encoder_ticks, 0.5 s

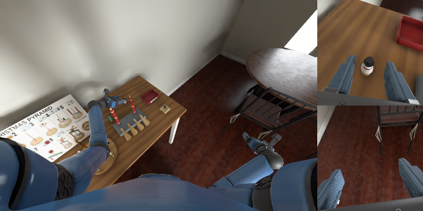R joints 60 -6 111 28 -63 144, 394 -566 113, 68 -35 -65, -45 -89 0, 94. L joints 26 21 69 51 -63 110, 675 338 90, 72 -42 -56, -50 -86 0, 50. Torso joints 750. Base. Head 3 54. Camera 104 4 826, 58 3 -81, 5 -100 0
2725,1984,3309,2361,1330,3689,94,2348,2292,2832,2629,1331,3305,50,750,0,0,2048,2082,2667

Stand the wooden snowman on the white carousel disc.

2725,1984,3309,2361,1330,3689,94,2347,2295,2818,2634,1339,3298,50,750,0,0,2048,2081,2667
